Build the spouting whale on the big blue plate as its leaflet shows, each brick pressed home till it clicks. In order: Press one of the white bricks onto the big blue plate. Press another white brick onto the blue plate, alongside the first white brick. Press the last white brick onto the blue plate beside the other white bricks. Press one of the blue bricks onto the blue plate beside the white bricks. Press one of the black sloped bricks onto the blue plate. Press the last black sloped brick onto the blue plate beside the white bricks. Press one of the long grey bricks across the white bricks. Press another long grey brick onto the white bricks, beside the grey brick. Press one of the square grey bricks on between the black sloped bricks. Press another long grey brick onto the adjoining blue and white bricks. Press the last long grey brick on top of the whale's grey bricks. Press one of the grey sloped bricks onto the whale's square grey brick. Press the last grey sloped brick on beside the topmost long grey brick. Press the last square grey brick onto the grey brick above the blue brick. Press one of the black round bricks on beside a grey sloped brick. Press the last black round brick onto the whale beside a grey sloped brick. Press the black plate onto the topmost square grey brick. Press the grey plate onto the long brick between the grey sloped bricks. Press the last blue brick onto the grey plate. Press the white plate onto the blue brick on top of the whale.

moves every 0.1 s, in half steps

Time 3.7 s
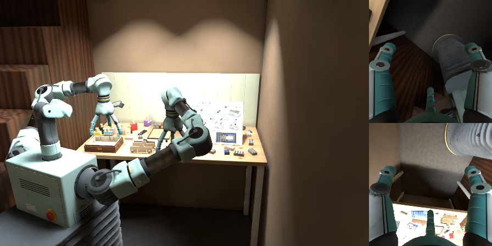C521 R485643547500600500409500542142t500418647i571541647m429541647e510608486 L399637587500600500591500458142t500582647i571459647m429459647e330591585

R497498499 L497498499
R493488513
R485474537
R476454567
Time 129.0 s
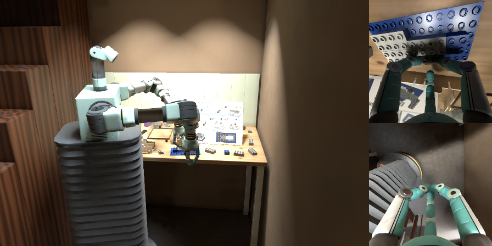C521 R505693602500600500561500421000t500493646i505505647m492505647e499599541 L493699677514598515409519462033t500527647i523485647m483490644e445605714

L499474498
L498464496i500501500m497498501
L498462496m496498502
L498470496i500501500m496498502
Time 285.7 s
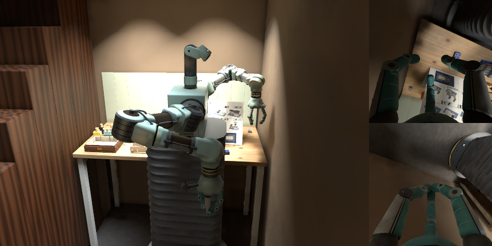C521 R520665460500600500526500597000t500493646i508505646m494505647e453585464 L604650656502600497430500429052t500534647i530484647m471483647e571589718

L521454662495488496500
L521454662495486496500i499500500
L521454662496486493500t500499500m500501500
L520456663496486493500i499500500
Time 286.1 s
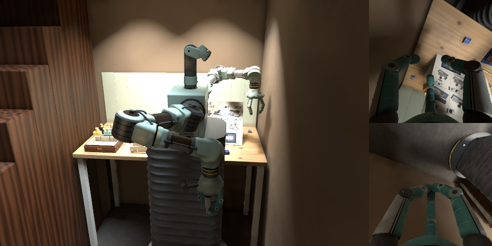C521 R520665460500600500526500597000t500493646i508505646m494505647e453586464 L608643683505600494435499424051t500533647i529484647m471483647e553593729

L522456664496486493500
L522456664495484494500m501500500
L522458664495484494500
L522466664496484493500
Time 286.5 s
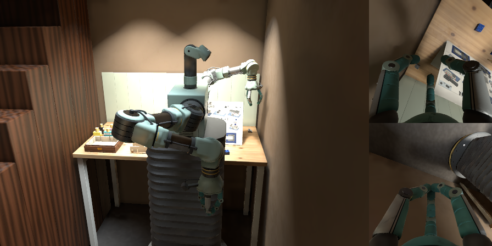C521 R520665460500600500526500597000t500493646i508505646m494505647e453586464 L611636709509599491442498419050t500533647i529483647m471483647e542597734

L522480664496486493500
L522504664496486493500
L523530657498486492500
L520570638499488494500
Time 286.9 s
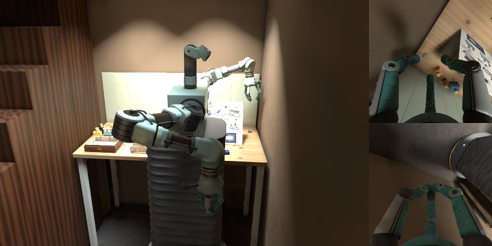C521 R520665460500600500526500597000t500493646i508505646m494505647e453586464 L615638735514598488448497414050t500533647i529483647m472483647e540599734

L518602617499490494500
L516632587500492496500
L515648564500492496500
L518658543e527516491
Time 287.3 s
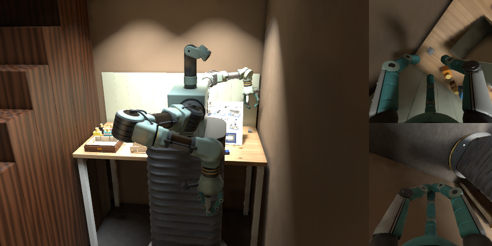C521 R520665460500600499526500597000t500493646i508505646m494505647e453586464 L618659750516598488452497412050t500533647i529483647m472483647e541601734

L521658527e545516486
L524648512e554516483
L526630498e559520479
L524602490
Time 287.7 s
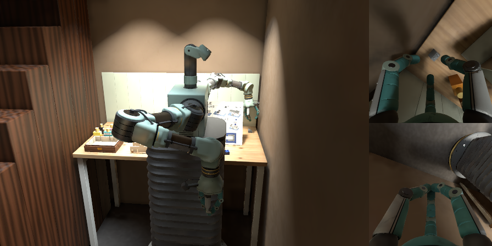C521 R520665460500600499526500597000t500493646i508505646m494505647e453585464 L622683752517598488453497412050t500533647i529483647m472483647e549604731

L519574485
L512544489
L507522492
hold
